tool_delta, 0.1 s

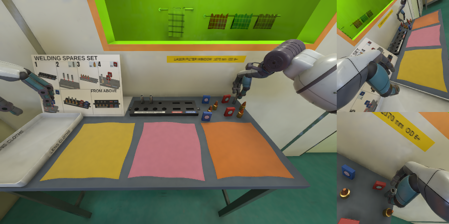R 392 326 551, 0 100 1, 7 -1 100, 34, tips 21 31 153, 29 85 154, 6 85 154. L -446 218 294, 0 100 0, -75 0 -66, 50, tips 21 -23 153, 30 -93 155, 5 -93 154. Base. Head 0 40. Camera 400, 0 64 76, 100 0 0

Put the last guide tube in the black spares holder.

R500500502500500500497t500503500i500498500m500497500 L500500500500500500501t500500500 B500500500
